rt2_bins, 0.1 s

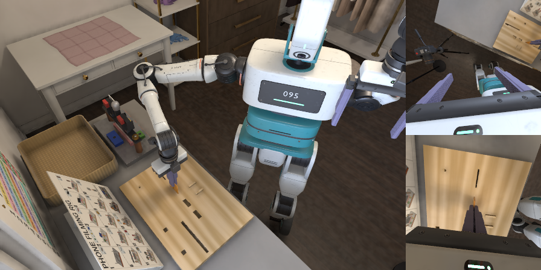R 366 -359 72, 0 0 -100, -86 52 0, 2. L 325 183 536, 0 0 -100, 0 -100 0, 128. Base. Camera 915 -40 1052, -63 -22 -75, -32 95 -1

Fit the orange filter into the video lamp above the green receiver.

0 128 128 133 128 128 128 255 128 128 128 128 128 128 0 128 128 128
